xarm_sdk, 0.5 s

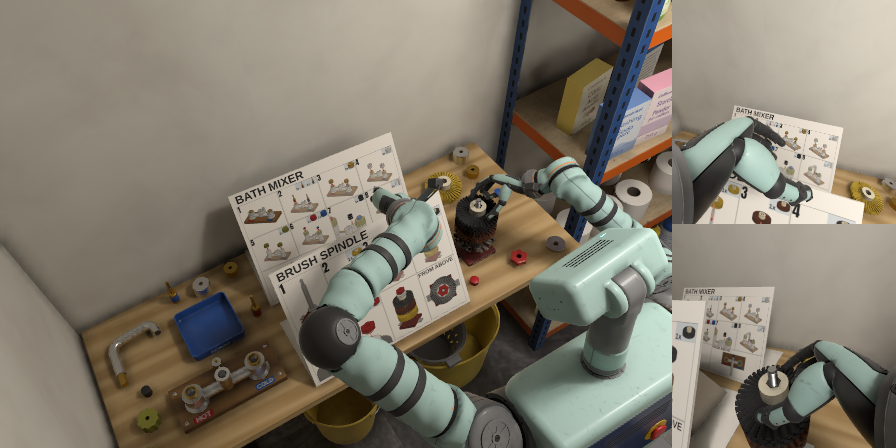R 531 -146 170, 4 73 -68, 100 -5 0, 39, tips 13 4 105, 13 75 106, 5 37 62. L 533 83 349, 42 -60 -68, -82 -57 0, 41, tips 12 -3 105, 13 -76 106, 5 -36 63. Base. Camera -192 533 1347, 57 -24 -78, -49 -87 -9
right.set_servo_cartesian([531.3, -146.5, 170.2, 179.6, -46.8, 87.3])
right.set_gripper_position(412)
right.move_thumb(12.8, 4.1, 104.7)
right.move_index(13.0, 74.8, 105.6)
right.move_middle(5.2, 36.6, 62.4)
left.set_servo_cartesian([533.2, 82.9, 349.2, -179.9, -47.5, -55.3])
left.set_gripper_position(429)
left.move_thumb(12.5, -2.9, 104.8)
left.move_index(12.7, -75.9, 105.7)
left.move_middle(5.2, -36.4, 62.7)
base.move(0.0, 0.0, 0.0)

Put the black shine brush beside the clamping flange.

right.set_servo_cartesian([531.3, -143.3, 168.6, 180.2, -46.9, 86.8])
right.set_gripper_position(382)
right.move_thumb(12.8, 7.1, 104.7)
right.move_index(13.0, 70.8, 105.6)
right.move_middle(5.2, 36.7, 62.5)
left.set_servo_cartesian([533.2, 82.3, 349.4, -179.8, -47.5, -55.4])
left.set_gripper_position(437)
left.move_thumb(12.6, -2.0, 104.7)
left.move_index(12.7, -76.1, 105.7)
left.move_middle(5.5, -36.4, 63.1)
base.move(0.0, -0.1, 0.0)
